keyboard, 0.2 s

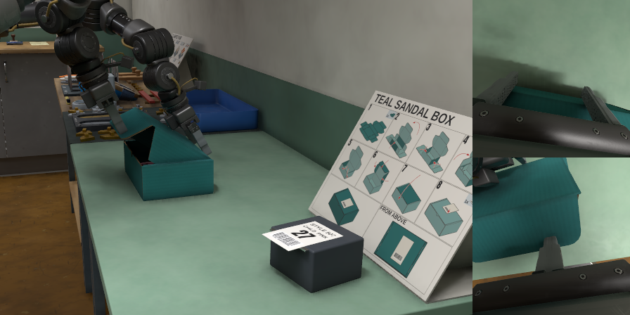R -264 301 1304, 40 91 15, 34 0 -94, 0. L -92 383 1469, 45 88 16, 34 0 -94, 110. Base. Camera 463, 0 27 96, 100 -1 0

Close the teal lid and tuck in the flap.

R> d6 f15 w2 i1 l2 L> l1
